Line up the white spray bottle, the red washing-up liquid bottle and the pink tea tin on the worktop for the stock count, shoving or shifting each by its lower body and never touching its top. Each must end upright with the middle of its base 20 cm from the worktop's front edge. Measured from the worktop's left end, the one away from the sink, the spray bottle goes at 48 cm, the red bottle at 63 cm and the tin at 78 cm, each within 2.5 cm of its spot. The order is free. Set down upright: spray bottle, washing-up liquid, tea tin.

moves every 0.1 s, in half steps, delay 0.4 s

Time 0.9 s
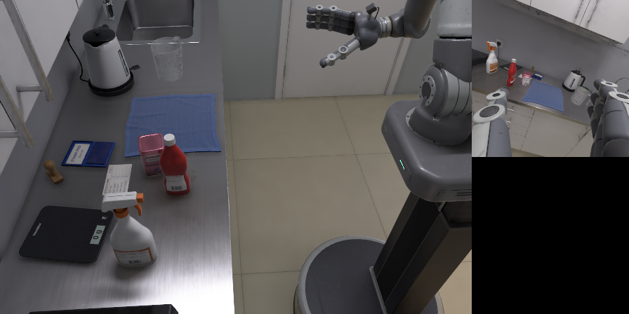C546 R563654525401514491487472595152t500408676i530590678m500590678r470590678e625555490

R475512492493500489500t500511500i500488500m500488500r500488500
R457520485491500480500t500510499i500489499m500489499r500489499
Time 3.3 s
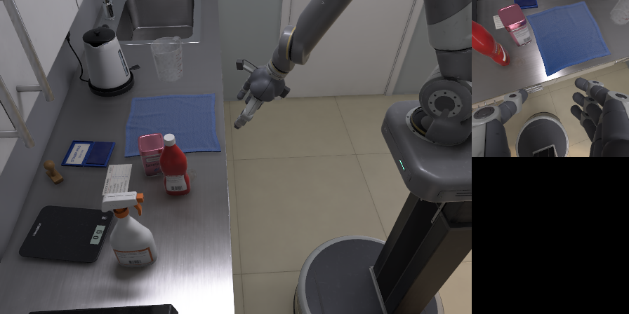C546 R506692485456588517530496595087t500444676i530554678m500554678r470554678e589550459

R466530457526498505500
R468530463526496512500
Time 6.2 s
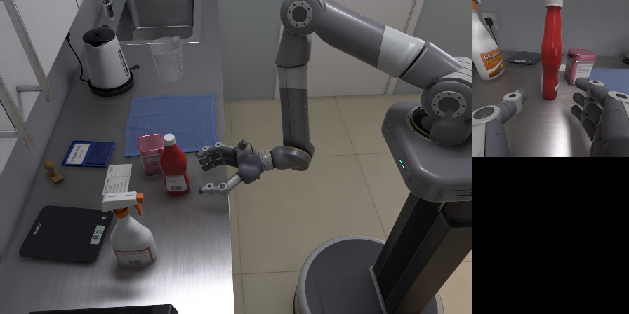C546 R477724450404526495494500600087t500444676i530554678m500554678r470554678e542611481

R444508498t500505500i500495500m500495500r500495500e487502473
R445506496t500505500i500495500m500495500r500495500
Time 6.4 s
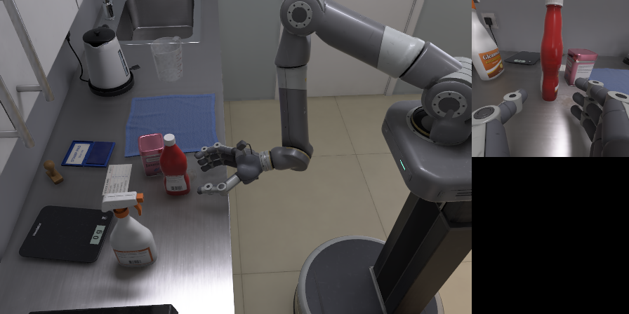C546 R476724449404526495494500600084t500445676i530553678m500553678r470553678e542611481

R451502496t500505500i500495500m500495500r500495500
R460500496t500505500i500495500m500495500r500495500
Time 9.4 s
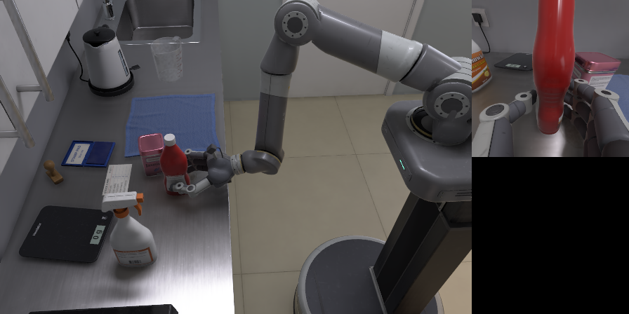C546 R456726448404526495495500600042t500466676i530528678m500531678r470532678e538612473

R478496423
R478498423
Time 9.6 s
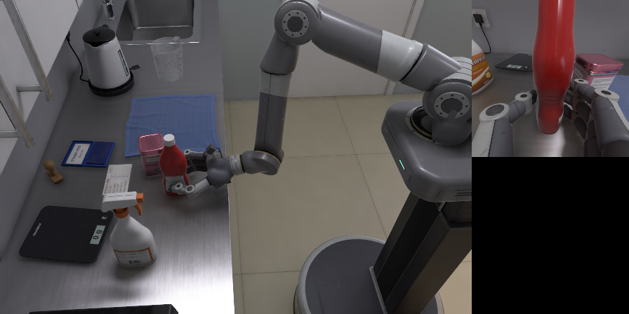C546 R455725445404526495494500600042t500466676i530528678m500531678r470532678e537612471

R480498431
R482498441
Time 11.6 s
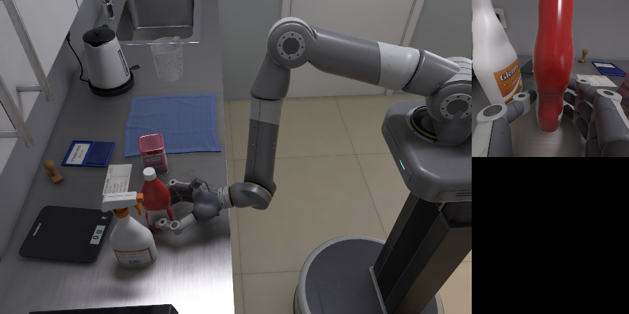C546 R450726418404526495494500600058t500457676i530537678m500539679r470541678e532617457

R518494592500492500500
R505496596500494500500e520484544
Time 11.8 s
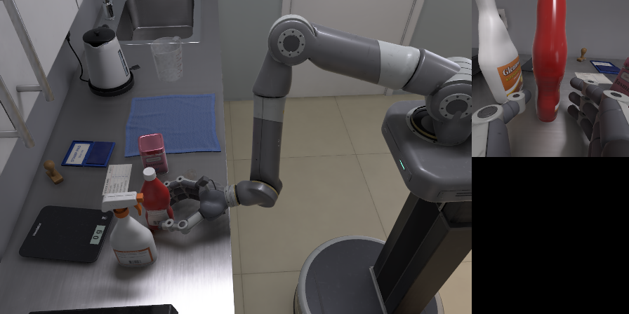C546 R455726421404526493493500600086t500444676i530554679m500554679r470556679e533614460

R494498597500496500500e518490539
R488504596500496500500e516498537
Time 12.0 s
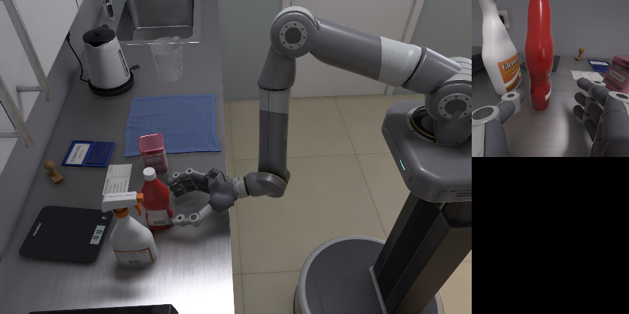C546 R460725428404526489489500599099t500438676i530560678m500560679r470560678e535612466

R485506599500496500500e515504535
R484506595500496500500e513508532
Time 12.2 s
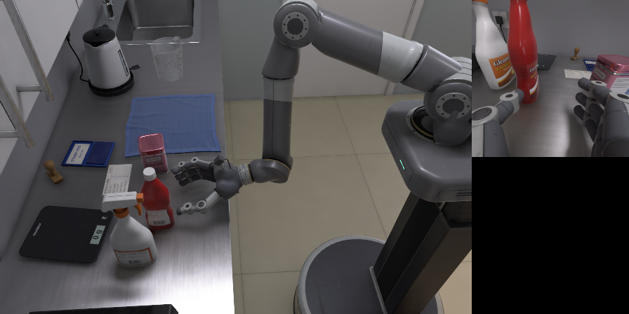C546 R462724439404526487486500599100t500437676i530560678m500560679r470561678e538610472

R488506586
R491504577500498500500
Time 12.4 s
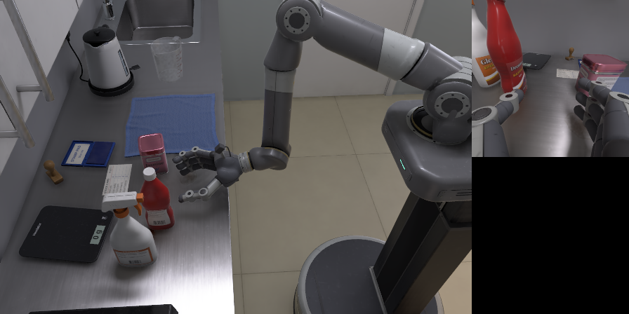C546 R461724449405526485485500599100t500437675i530560678m500560679r470561678e540609476

R494502557500498500500
R497500536500498500500
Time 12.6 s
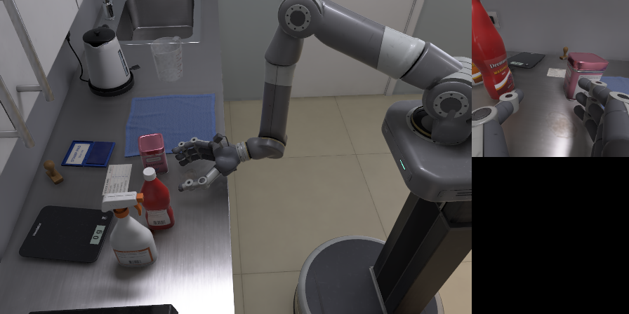C546 R459725460405526484483500599100t500437675i530560678m500560679r470561678e541610479

R498500517
hold
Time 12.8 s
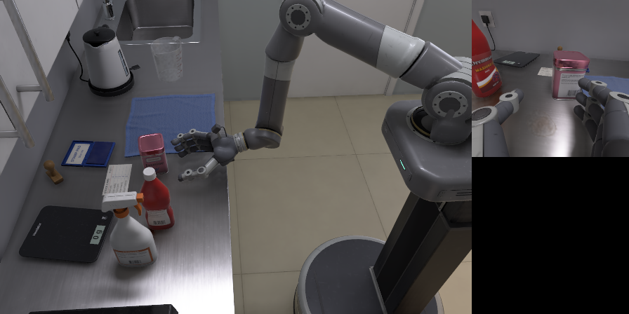C546 R458726469405526483482500598100t500437675i530560678m500560679r470561678e543611483

hold
hold
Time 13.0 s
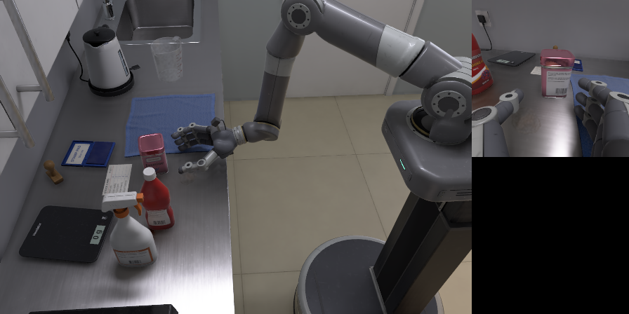C546 R458726474405526482481500598100t500437675i530560678m500560679r470561678e543611484

hold
hold
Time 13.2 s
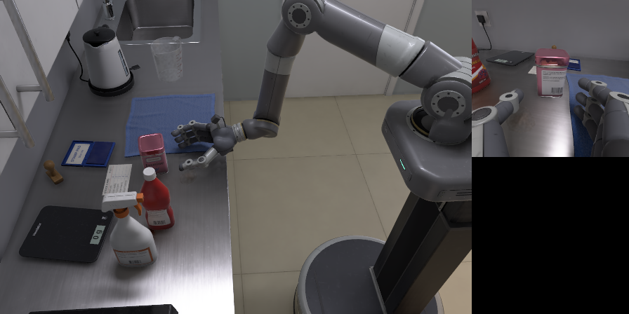C546 R458726477405526481480500598100t500437675i530560678m500560679r470561678e544612485

R489500497t500505501i500496500m500496500r500495500
R476502494
R461504492t500503500i500501500m500501500r500499500e486510479
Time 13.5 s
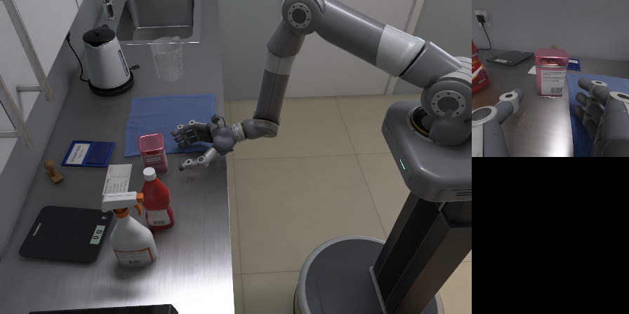C546 R457726476405526481481500598100t500437675i530560678m500560679r470561678e544612485

R450504490t500504500i500500499m500501500r500500501e483512474
R443502488t500501500i500498500m500499500r500499500
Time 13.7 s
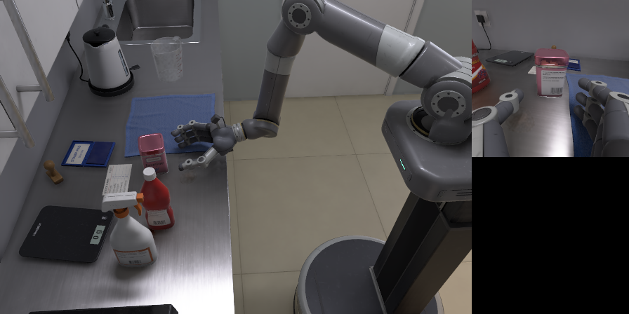C546 R457726476405526481481500598099t500437676i530560678m500560678r470560678e544612485

R443502488i500498500r500497500
R449502489t500505500i500496500m500495499r500494499
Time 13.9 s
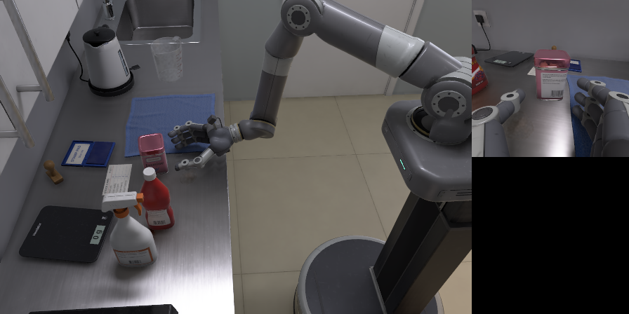C546 R452727476405526481481500598094t500440676i530558678m500558678r470557678e542613483

R459500492t500501500i500499500m500498500r500499500
R471498493t500503500i500498500m500499500r500499500
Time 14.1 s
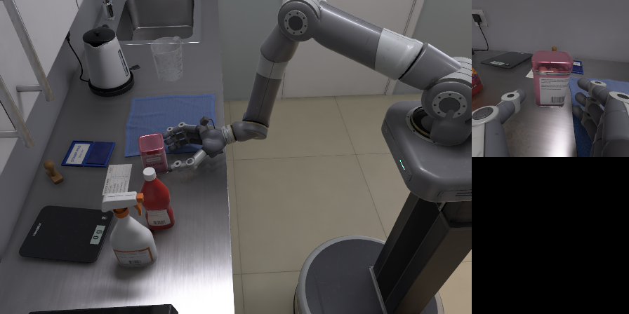C546 R446727474405526481480500598094t500442676i530558678m500559679r470558678e540615480

R480498495t500498500i500501500r500502500
hold
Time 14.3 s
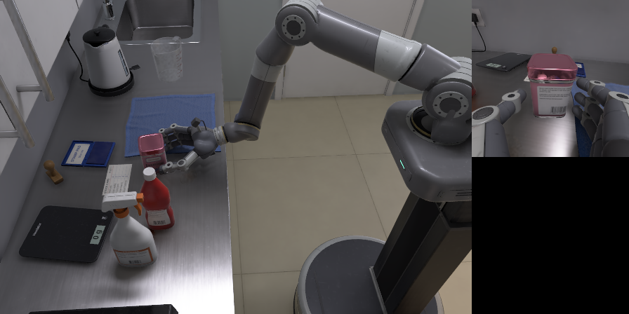C546 R441727473405526481480500598092t500441676i530557678m500557678r470556678e539616479

R498500501i500501500
hold
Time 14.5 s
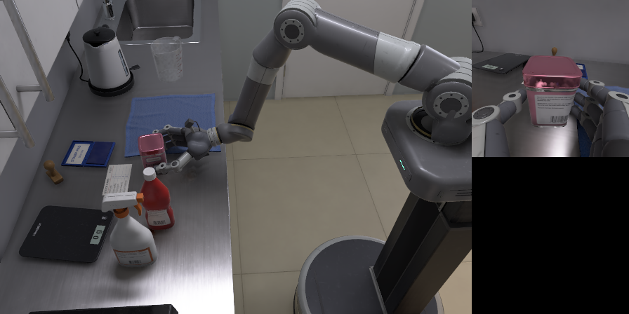C546 R437727472405526481480500598089t500443676i530556678m500556678r470555678e538618477

hold
Rt500512500m500492500r500492500
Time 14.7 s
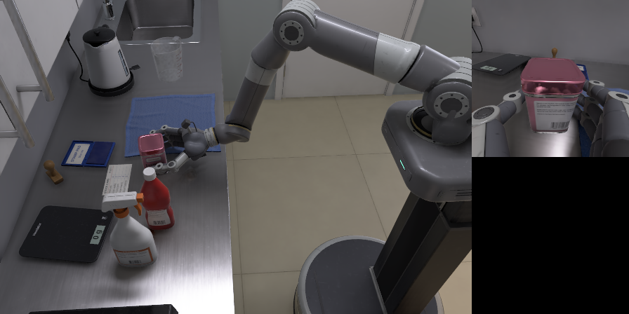C546 R435727472405526481481500598090t500443676i530556678m500556678r470555678e538618477

Rt500513500
Rm500492500r500492500
Rt500510500m500493500r500493500
Rt500511499m500493500r500494500
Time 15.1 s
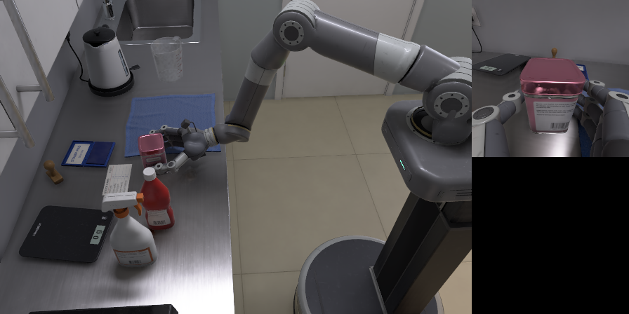C546 R435727472405526481481500598090t500442676i530556678m500556678r470556678e538618477

Rt500512498m500493499r500494500
Rt500512498m500492499r500494500
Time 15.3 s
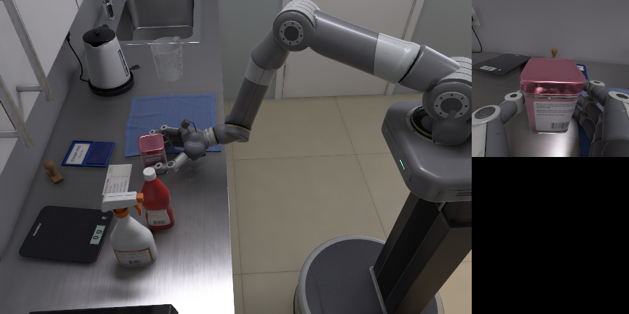C546 R435727472405526481481500598075t500451676i530556678m500550678r470550678e538618477

Rt500513498
hold
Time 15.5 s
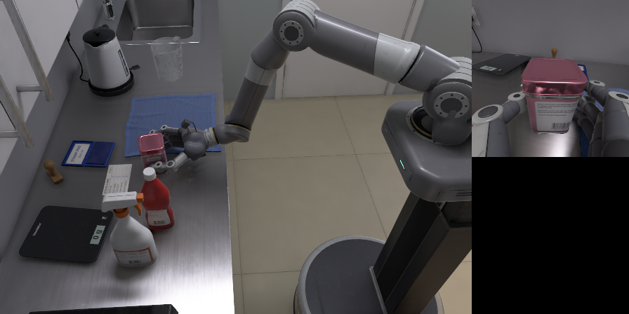C546 R435727472405526481481500598070t500454676i530556678m500547678r470547678e538618477

hold
R501494498
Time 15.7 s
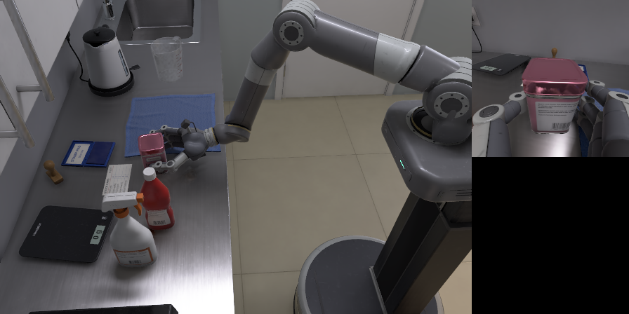C546 R435727472405526481481500598069t500455676i530556678m500547678r470548678e538618477

R504490493
R512488476500502500500e498482486
R520492458e496480478
R526494441500504500500e497482480
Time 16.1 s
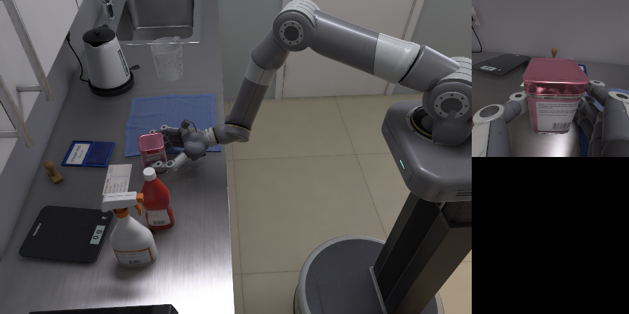C546 R435727472405526481481500598069t500456676i530556678m500548678r470548678e538617477

R529498438e494488477
R526500448500504500500e495492483
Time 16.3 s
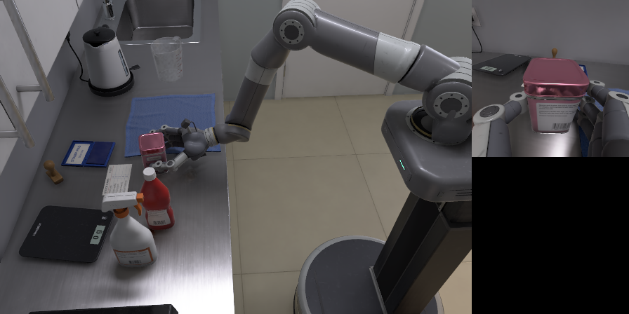C546 R436726471405526482481500598069t500456676i530556678m500548678r470548678e538616475

R519506462e495502489
R511510480
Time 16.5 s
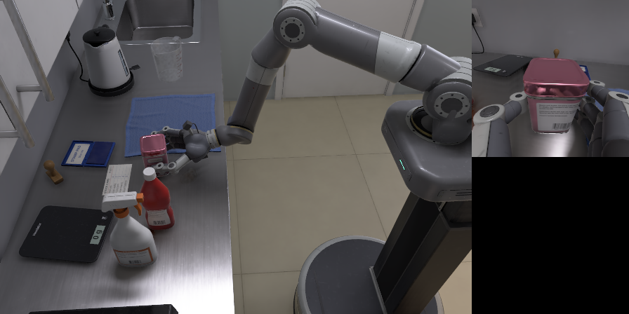C546 R439725465405526483482500598069t500456676i530556678m500548678r470548678e537614473

R504510491
R501506498
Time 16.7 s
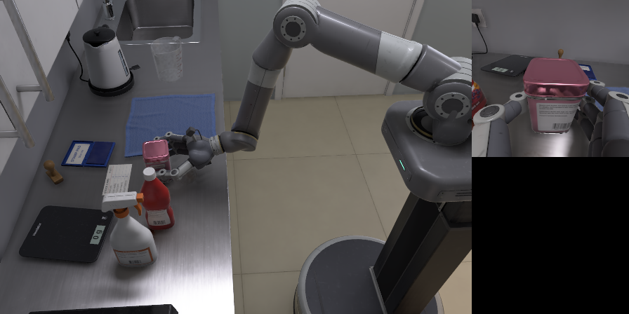C546 R442725459405526484484500599069t500456676i530556678m500548678r470548678e537612471

hold
hold
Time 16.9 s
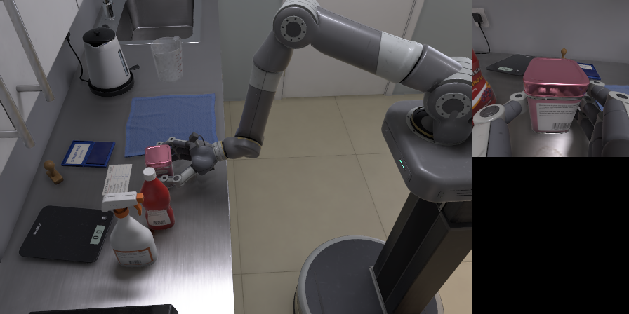C546 R443726455405526485485500599069t500456676i530556678m500548678r470548678e536613470

hold
R502502501t500502500m500496500r500497500
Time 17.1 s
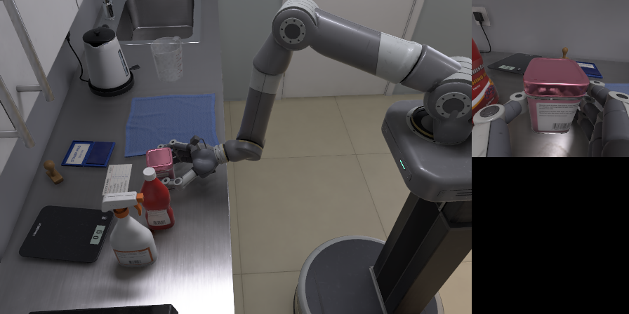C546 R444727455405526485485500599069t500456676i530556678m500548678r470548678e536614470

R506502500t500501500m500500501r500499500
Rt500499500i500502500m500502500r500502500
R504502501t500498500i500503500m500503500r500503500
Rt500496500i500505500m500504500r500504500
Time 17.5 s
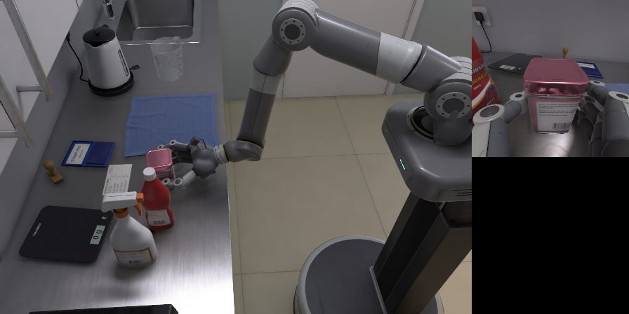C546 R444727455405526485484500599069t500456676i530556678m500548678r470548678e536614470

R505500503t500488500i500508500m500507500r500508500
R518498504501502502500t500484500i500509500m500509500r500509500
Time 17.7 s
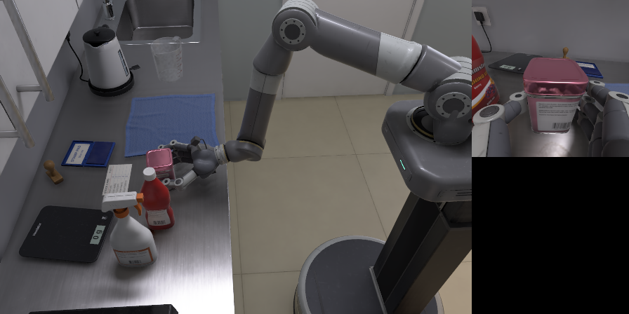C546 R444727455405526485484500599071t500455676i530556678m500549679r470549678e536614470

R535496505501504502500t500487500i500505500r500507500
R556496500500508500500i500500499
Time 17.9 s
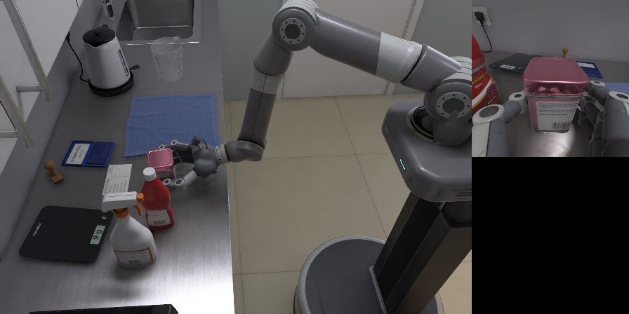C546 R445727455405526485485500599073t500454676i530558678m500550679r470550678e536614471

R570494490500510500500i500496500e509486512
R568494461500514500500i500494500e502494499
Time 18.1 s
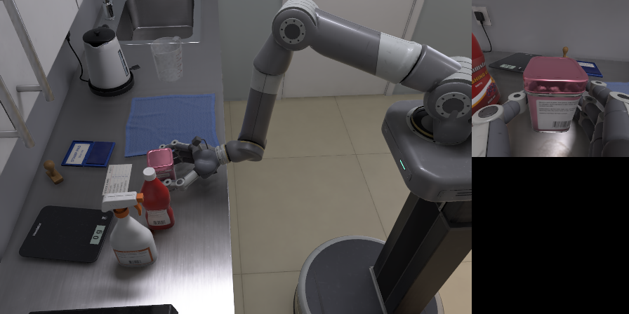C546 R446727455405526485485500599082t500449676i530562678m500554679r470554679e537614471

R556492431500514500500e494502487
R541490406500512500500e487510474
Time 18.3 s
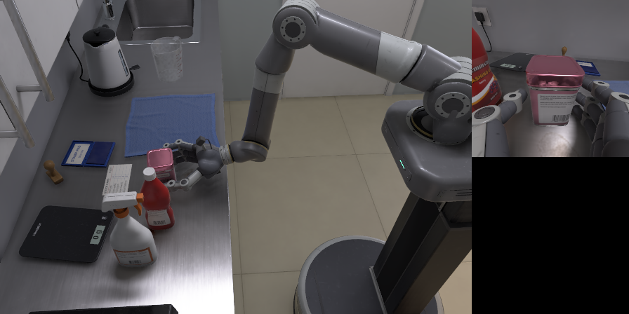C546 R450727456404526488487500599095t500440676i530566678m500559679r470559679e538612473

R529490397501510502500e482518463
R519492394499510502500e478524456
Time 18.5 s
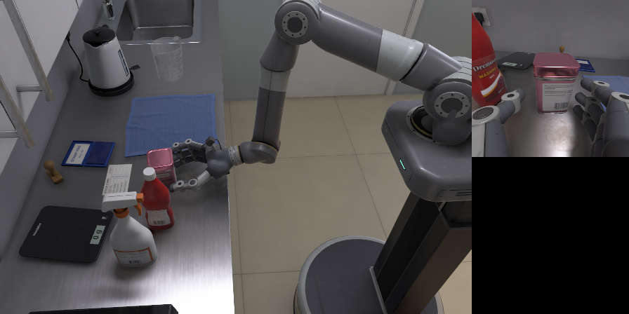C546 R459726454404526492491500600097t500439676i530564678m500559679r470559678e538611473

R511496392498508501500
R504498391500506500500
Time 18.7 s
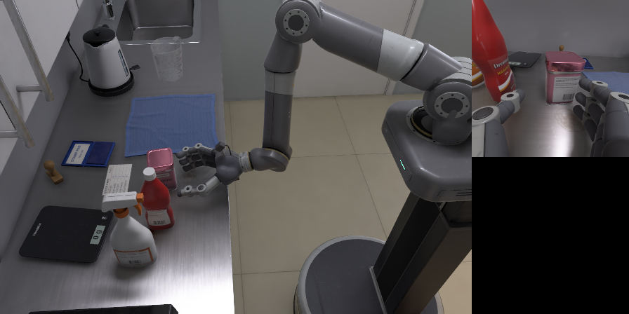C546 R464725445404527497497500600098t500439676i530560678m500559679r470559678e537612471

R500500390500504500500
R494502392500504500500
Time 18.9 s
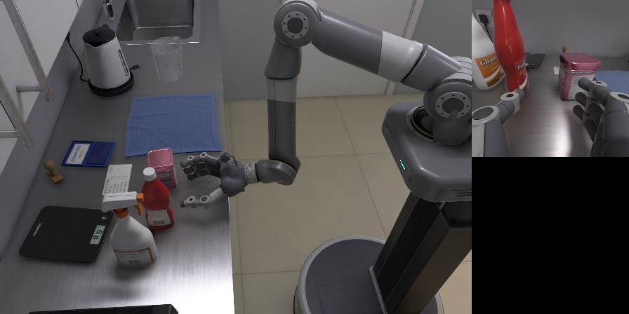C546 R467724434403526501500500600098t500438676i530560678m500559679r470559678e535614466

R488504393500504500500
R482504399500504500500
